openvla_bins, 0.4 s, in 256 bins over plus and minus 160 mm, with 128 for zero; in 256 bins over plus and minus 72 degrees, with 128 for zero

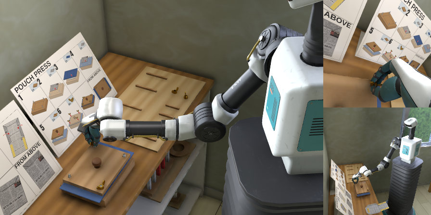R -238 118 1650, 1 78 63, -68 -46 58, 6, tips 15 35 124, 23 55 125, 6 58 125, -10 43 56, -22 42 51. Base. Camera 2001, -1 -77 -63

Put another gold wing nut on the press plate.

128 132 131 129 129 128 0 128 128 128 128 128 128 128 127 128 128 128 128 128 128 128 128 128 128
